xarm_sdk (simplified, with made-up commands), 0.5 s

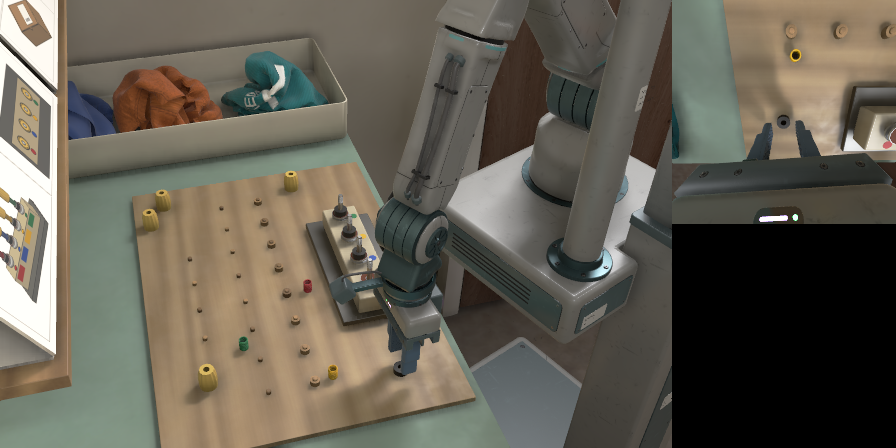R -8 410 44, 0 -1 -100, 96 -28 0, 32. Base. Camera -543 916 867, 63 -46 -63, -59 -81 0
arm.set_servo_cartesian([-8.4, 409.6, 43.6, 179.8, 0.3, 73.7])
arm.set_gripper_position(251)
base.move(0.0, 0.0, 0.0)

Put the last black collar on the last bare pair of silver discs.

arm.set_servo_cartesian([-7.7, 410.4, 24.0, 179.8, 0.3, 73.7])
base.move(0.1, 0.0, 0.0)
